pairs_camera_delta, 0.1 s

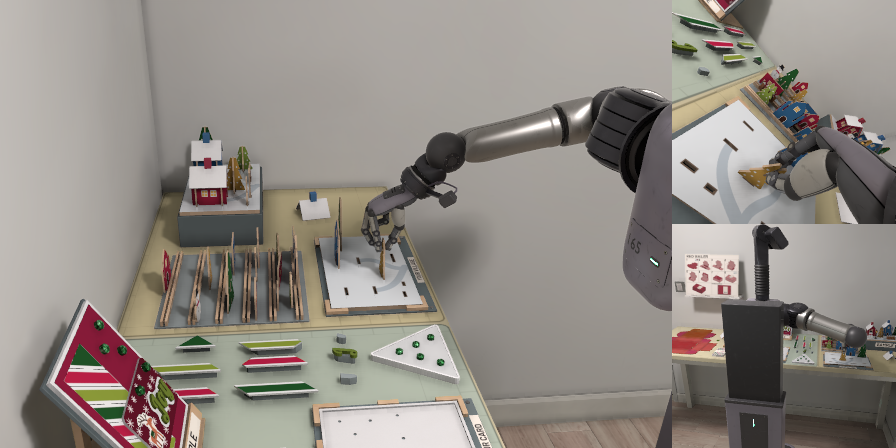R 83 37 1194, -6 91 41, -100 -5 -2, 5, tips 12 28 104, 19 44 106, 7 47 105, -9 36 47. Base. Camera 614, 1 -90 -43

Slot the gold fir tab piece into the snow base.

position x=-2 y=-30 z=-14 grip=+12 thumb thumb_x=+1 thumb_y=-4 thumb_z=+0 index index_x=+0 index_y=+8 index_z=-1 middle middle_x=-1 middle_y=+7 middle_z=+0 ring ring_x=+0 ring_y=-1 ring_z=+4 | base forward=+0 left=+0 turn_left=+0.0
